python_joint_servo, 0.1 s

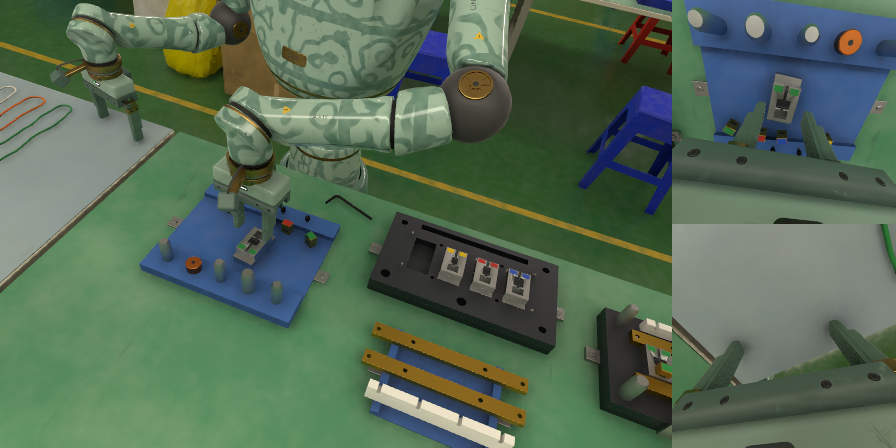R joints 5 -1 14 102 130 131 118, 359 -310 13, 0 0 -100, 0 -100 0, 110. L joints 62 34 -88 96 90 -93 101, 423 153 68, 1 0 -100, 16 -99 0, 46. Torso joints 431. Base. Camera 794 529 644, -59 -35 -73, -60 80 11
right.servo_j([0.096, -0.025, 0.242, 1.785, 2.275, 2.287, 2.060])
right.gripper.move(0.110)
left.servo_j([1.084, 0.597, -1.529, 1.674, 1.566, -1.619, 1.770])
left.gripper.move(0.046)
torso.move(0.431)
base.move(0.000, 0.000, 0.000)

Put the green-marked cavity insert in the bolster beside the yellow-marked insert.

left.servo_j([1.069, 0.594, -1.529, 1.660, 1.548, -1.603, 1.755])
